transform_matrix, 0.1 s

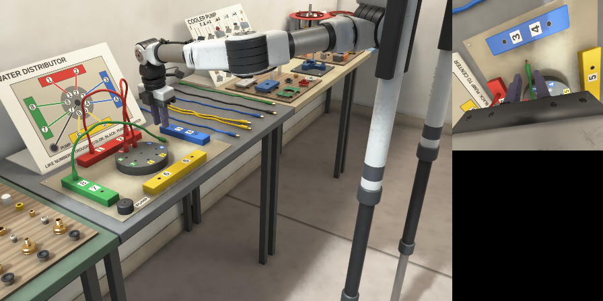R 727 336 83, 1 -9 -100, -100 -10 -1, 26. Base. Camera -303 1047 641, 64 -61 -47, -70 -72 -2
matrix: 0.096 -0.995 0.015 0.727 -0.991 -0.097 -0.091 0.336 0.092 -0.006 -0.996 0.083; gripper: 0.026
base: 0.000 0.000 0.000

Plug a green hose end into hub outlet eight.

matrix: 0.096 -0.995 0.016 0.727 -0.990 -0.097 -0.100 0.338 0.101 -0.006 -0.995 0.059
